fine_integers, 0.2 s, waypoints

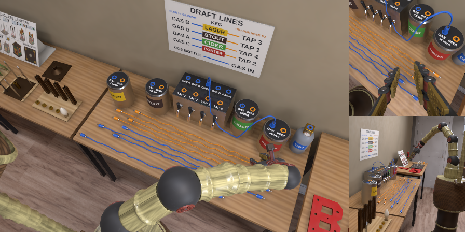R 546 -363 1101, 47 32 -82, 58 -81 2, 32. Base. Camera -8 -294 2242, 46 26 -85, 41 -91 -6
54587,-36306,110146,-27107,-8811,-8527,3175,0,0,0

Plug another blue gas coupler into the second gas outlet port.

51322,-34320,109876,-27218,-11836,-4949,3176,12,-16,-1
